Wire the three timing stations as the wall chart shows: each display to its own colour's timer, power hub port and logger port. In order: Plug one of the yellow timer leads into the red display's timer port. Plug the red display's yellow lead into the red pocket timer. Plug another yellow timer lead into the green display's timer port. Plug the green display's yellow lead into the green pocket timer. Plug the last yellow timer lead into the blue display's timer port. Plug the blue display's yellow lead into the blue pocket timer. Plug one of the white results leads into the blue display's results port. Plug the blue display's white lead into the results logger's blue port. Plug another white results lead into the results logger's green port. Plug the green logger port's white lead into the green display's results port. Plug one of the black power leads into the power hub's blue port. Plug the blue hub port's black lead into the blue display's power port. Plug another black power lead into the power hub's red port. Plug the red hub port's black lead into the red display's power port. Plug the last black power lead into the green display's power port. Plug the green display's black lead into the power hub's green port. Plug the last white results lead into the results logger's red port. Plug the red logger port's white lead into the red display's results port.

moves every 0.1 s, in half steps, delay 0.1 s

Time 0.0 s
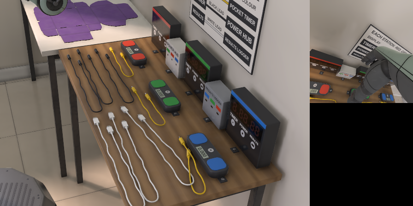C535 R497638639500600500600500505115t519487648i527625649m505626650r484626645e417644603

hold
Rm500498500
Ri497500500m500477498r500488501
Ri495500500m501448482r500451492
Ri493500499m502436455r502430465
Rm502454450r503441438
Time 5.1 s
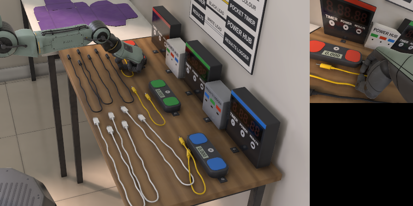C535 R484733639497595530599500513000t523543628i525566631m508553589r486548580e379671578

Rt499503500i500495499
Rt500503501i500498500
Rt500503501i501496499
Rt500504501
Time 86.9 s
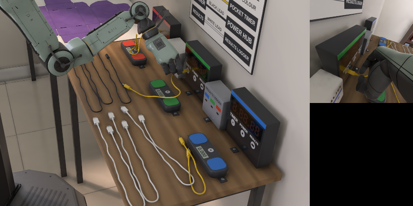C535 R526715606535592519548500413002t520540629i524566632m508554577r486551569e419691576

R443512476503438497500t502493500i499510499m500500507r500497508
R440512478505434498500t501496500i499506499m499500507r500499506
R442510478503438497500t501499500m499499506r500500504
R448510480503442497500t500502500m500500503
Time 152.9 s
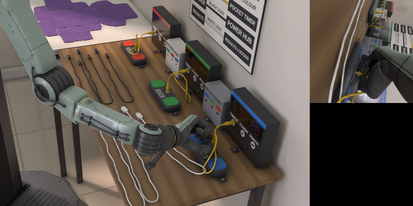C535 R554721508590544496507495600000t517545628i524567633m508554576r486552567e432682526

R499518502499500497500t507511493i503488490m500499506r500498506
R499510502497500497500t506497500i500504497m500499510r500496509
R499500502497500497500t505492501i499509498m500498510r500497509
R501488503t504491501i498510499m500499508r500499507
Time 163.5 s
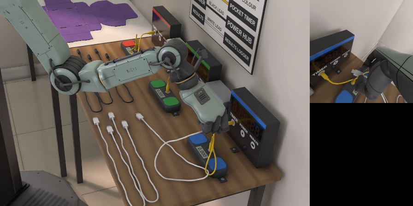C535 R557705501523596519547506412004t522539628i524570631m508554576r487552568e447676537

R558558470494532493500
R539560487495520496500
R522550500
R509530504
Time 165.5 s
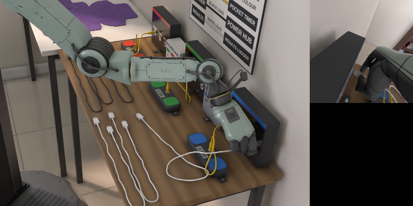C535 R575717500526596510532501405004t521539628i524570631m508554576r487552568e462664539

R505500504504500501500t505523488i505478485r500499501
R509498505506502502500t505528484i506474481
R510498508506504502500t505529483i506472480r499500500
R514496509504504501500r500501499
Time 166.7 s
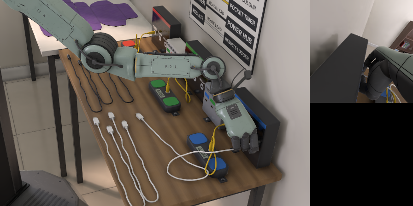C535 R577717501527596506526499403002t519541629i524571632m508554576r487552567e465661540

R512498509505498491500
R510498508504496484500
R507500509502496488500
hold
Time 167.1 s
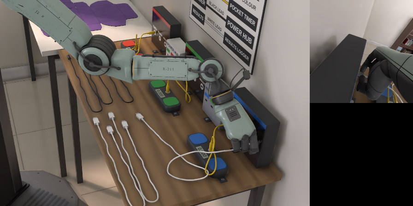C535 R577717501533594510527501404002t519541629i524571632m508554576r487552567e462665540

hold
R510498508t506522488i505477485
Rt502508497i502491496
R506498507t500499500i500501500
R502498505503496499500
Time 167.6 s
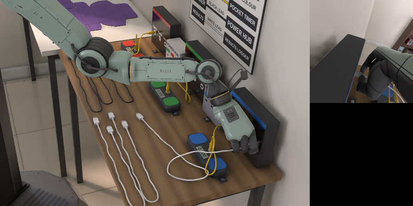C535 R578717502534593511528501404002t518541629i524571633m508554576r487552567e461665540

R491494495502494501500t500498500
R476490485499492502500t500499500
R466484489500486500500t501498500i500502499m500499502r500499502
R458478504499478502500t502495500i499505499m500499507r500498506
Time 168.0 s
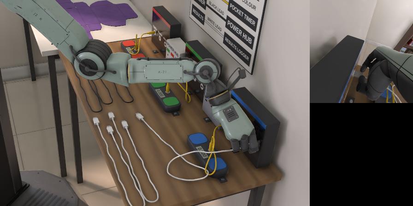C535 R575715501533594513533501406004t519540628i524572632m508554576r487552568e456669538

R450474524499470504500t502493501i499507499m500498509r500499506
R446470542499462504500t502496500m500499509r500499507
R437466553497454503500m500500507r500499506
R431462559496446505500t501500500r500498505
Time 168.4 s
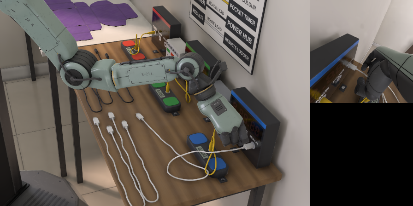C535 R563709507527594519555501417012t521534629i523579631m508552586r487550575e444679540

R423470563498444506500
R419482563499444504500i500500499
R413498561499446502500r500500501
R411512556501450503500m499500501
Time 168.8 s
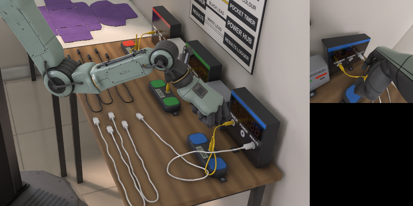C535 R545703521516596524584499446013t522534629i523579631m508552589r487548579e430686541

R410528552501454503500
R412538548502456501500
R412540546502458501500
R410542545503458503500
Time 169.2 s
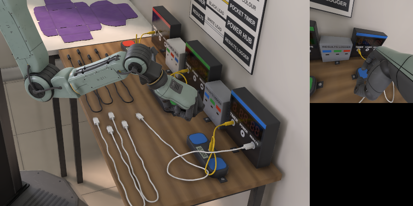C535 R525709533507596527598499478013t522534629i523579630m507552590r487548580e414692545

R410542547503458503500
R410542545502458501500
R416540543502460501500
R423536541503464503500
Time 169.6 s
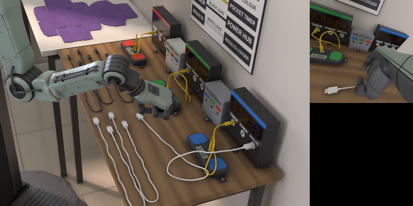C535 R504718543498596528600499510013t522534629i523579630m507552590r487548580e399695549

R441528533501472503500
R460520521502480501500
R477512511
R492506504501496503500
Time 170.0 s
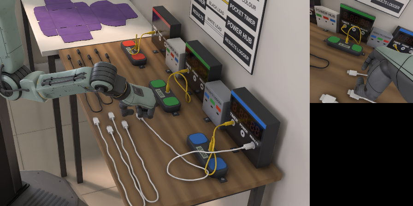C535 R492724549493596528596499528013t522534629i523579630m507552590r487548580e393696552

hold
hold
R508508507500496500500
R517520517500490500500
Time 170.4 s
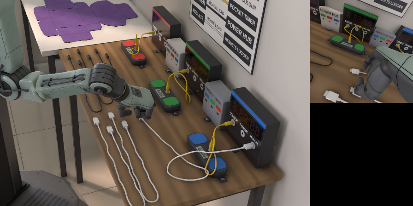C535 R492724549492596528596500529013t522534629i523579630m507552590r487548580e394696551

R522530521500486500500
R523538519502486501500
R517536513
R507528505500498500500
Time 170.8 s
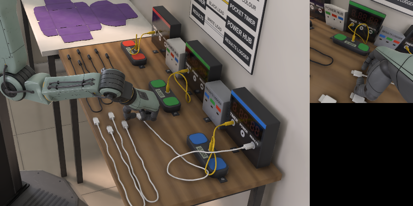C535 R497731554488595528592500539013t522534629i523579630m507552590r487548580e398695550

R499514502
Rt500501501i500499501
Rt500504501i500496501
hold
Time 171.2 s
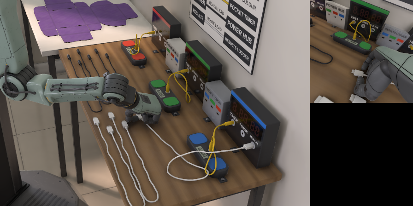C535 R497733554488595527592500539011t522535628i523578630m507552590r487548580e398695550

R497508501i501495500
Rt500502500i501495500
Ri501495500
Rt499502500i500495500
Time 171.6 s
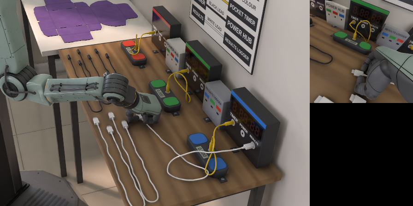C535 R497733554488595527592500539005t523538628i524573630m507552590r487548580e398695550

Rt500498501i499500500
Rt500502499i500497498m500500499r500500499
Rt500506498i501494497m501500496r500500496
Rt501508497i502492496
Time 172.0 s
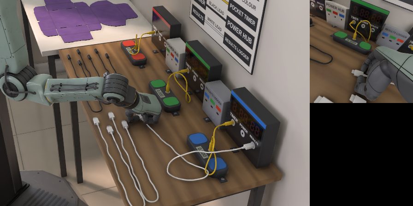C535 R497733554488595527592500539004t523538627i524571630m508552588r487548578e398695550

R498498499m500500496r500500496
R497490501t501509497i502491496m500500496r500500497
R499480502t500507498i501492497m500500496r500500497
R500476500t500504499i500495498m500500496r500500497
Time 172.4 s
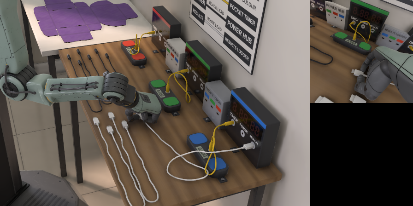C535 R497731554488595527592500539003t523539628i525570630m508552583r487549574e398695550

R501482498t500503499i500496498m500500496r500501497
Rt500503499m500500496r500501497
R500500500m500500497r500501497
Rm500501497r500501497
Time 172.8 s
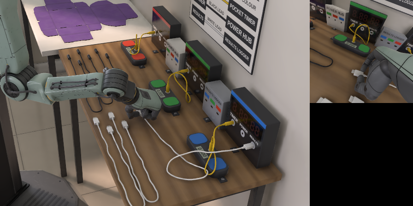C535 R497729554488595528592500539003t523539628i524570630m508552578r487550570e399695550

R500498500
R502482501t500504499i501495498m500502499r500502499
R506466500500506500500t500505499
R519464501500526500500r500501499
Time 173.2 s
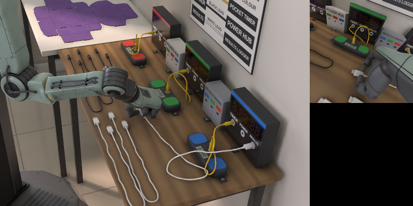C535 R498725554489595528593500537004t523539628i524570631m508554576r487552568e400695550

R531470503500544500500i501494498
R540476507500556500500t500506498
R547482507500562500500t500507497i501492496
R547484507501562498500t501509496i502491495
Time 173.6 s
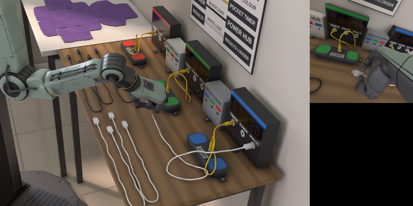C535 R507720555500595530600501498004t522539628i524570631m508554576r487552567e398695551

R545484506499560497500t501510495i502490494
R543484505499560497500t501511495i502489494
R542484507499560497500i502488493
R544486508498560499500
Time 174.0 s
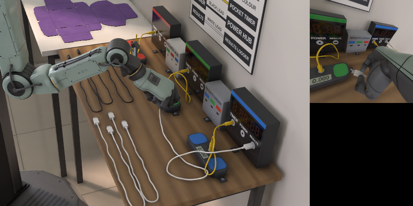C535 R517716556514595527588500453004t523539628i525570631m508554576r487552567e400695553

R547486507500560500500
R548486507500562500500
R550484510498566499500
R552488511498564499500
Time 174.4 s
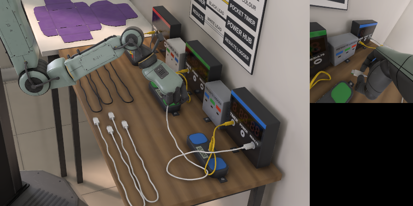C535 R528713557526595517556500417004t523539628i525570631m508554576r487552567e415693557

R549508512498556499500
R543528512497544501500
R531538507499524502500
R518536504
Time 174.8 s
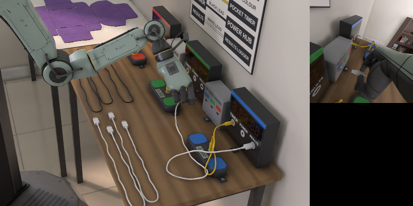C535 R538718559529595507526499403004t523539628i525570631m508554576r487552567e428687563

R504520501
hold
R500500500t501510496i501490494
Rt500506498i500493496m500500499
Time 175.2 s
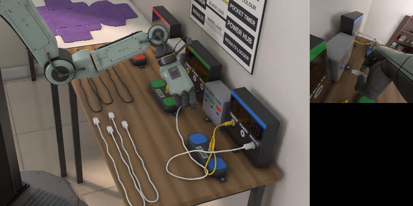C535 R538720560529595508526500404004t523539628i525570631m508554576r487552567e429687563

Rt500505498i500494497
hold
Rt501505498
R509498504498500499500
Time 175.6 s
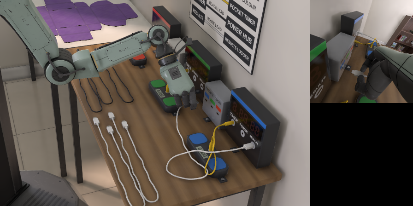C535 R539720560529595508526500404004t522539628i524570631m508554575r487552567e429687563

R522498510497500497500
R527498512497498497500
R527498512496498499500
R522498508
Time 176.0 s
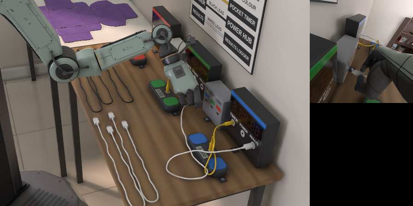C535 R544720562531595505527497404004t523539629i524570631m508554575r487552567e433685565

R517498506
R511500504
hold
Rt501506498m500500501
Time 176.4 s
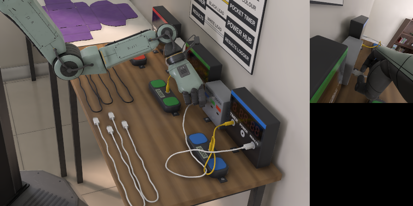C535 R546720563531595505527496404004t522539628i524570631m508554575r487552567e435684566

Rt501507497i501492496
Rt501509496i502490494
R503498503502500501500t502516492i503484490m500499501r500499502
R507498505506502502500t503525486i505477484
R511496506508504501500t504528484i505474481r500500501
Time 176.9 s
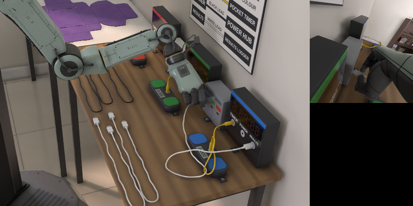C535 R547720563530595506527498404003t522540628i527570631m508554576r487551568e436684566

R512496507506504502500i503473480
R512498507500504500500t507528483m500501499r500501499
R512500509493504497500
R513498511487504495500
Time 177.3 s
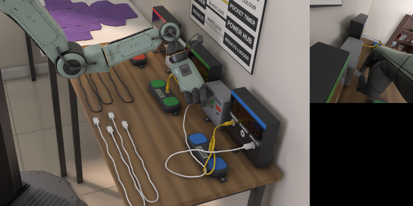C535 R548719563530595507523499403003t518540629i524570631m508554576r487552568e438682567

R515498512487502495500
R515498510
R515498510501500498500
R512498509506500500500t510528482
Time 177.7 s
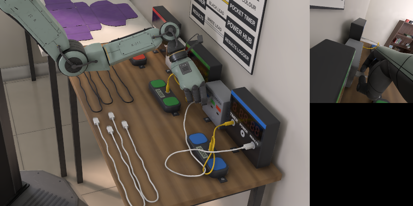C535 R549719564533595499521492403003t518540629i524570632m508554576r487552568e439682568

R512498509508500501500
R511498506504498501500
R509498505t508528483
hold
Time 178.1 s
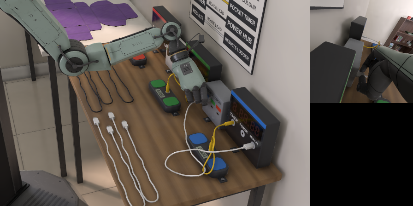C535 R549719564532595503521496402003t518540629i524570632m508554576r487552568e439682568

R506500507500498500500
hold
hold
Rt505519490i504480488
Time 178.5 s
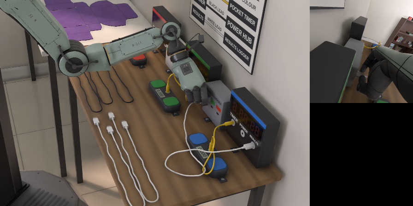C535 R549719564532595503522496403003t518541629i524570632m508554576r487552568e439682568

R507500505t501505498i501495498
R505500504502498501500t500499500i500501500
R499500502
R488496493500496500500t501498500
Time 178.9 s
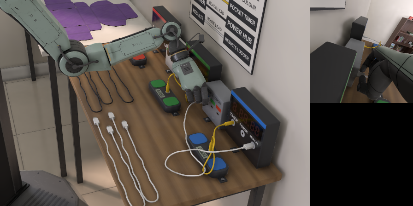C535 R549719564531595504523497403003t518541628i524572632m508554576r487552568e439682568

R475492486500492500500t500499500
R463490478500484500500t500497500i499503499m500499502r500499502
R454496474500476500500t502495500i499506499m500499506r500498506
R441502469501464503500t503494500i499507499m500500507r500497508
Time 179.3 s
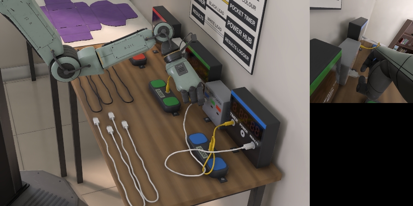C535 R542718560531595508534496406008t519537628i524574631m508553578r487551570e429687563

R432506466501450503500t503497500m500500507r500498508
R425508466502444501500m500500507r500499506
R422508469500444500500m500499506
R426508470500446500500
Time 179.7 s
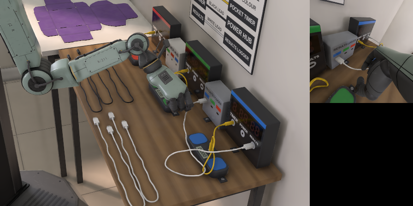C535 R525719554524595519569498428013t522534628i523579631m508553588r487548579e406694555

R432508470502450501500
R435508469501452503500i500499500m500500501
R436508472499452502500
R436508472500452500500
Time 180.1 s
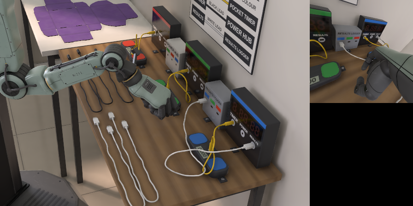C535 R510721547514595527591498459012t522534628i523579631m508553589r487548579e392696553

R436508472499452502500
R435508474499450502500
R433508473499448502500
R434508471499448502500
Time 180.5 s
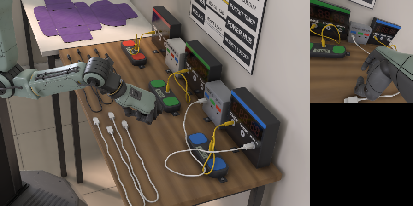C535 R494722541503596529600498496012t522534628i523578631m508553589r487548579e387696554

R436508472500450504500
R445506477500458504500
R461506483499470504500
R476504489499482504500
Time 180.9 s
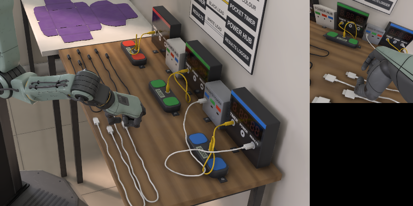C535 R482724536494596528596498527012t522534628i523578631m508553589r487548579e389696553

R491502496500490504500
hold
R500500500499500502500
R500500500
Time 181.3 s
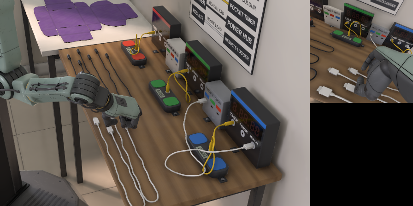C535 R481724536491596528595500530012t522534628i523578631m508553589r487548579e391696552

R502506505
R510516514
R513526522
R514534526499500502500
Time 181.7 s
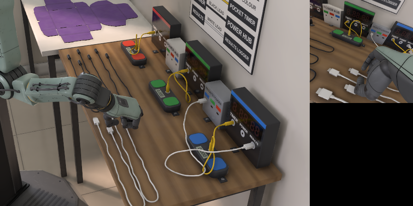C535 R482727539491596528595500531012t522534628i523578631m508553589r487548579e390696553

R512536524
R506532513
R501524503
R500512500
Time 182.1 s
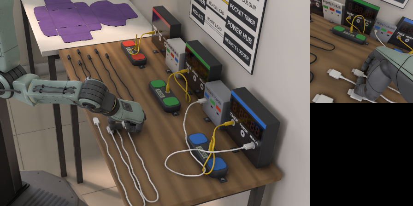C535 R484733542490596527595501530012t523534628i523578631m508553589r487548579e389696553

Rt500503500i501497500
Rt500505500i501495500
hold
Rt499504500i500495500
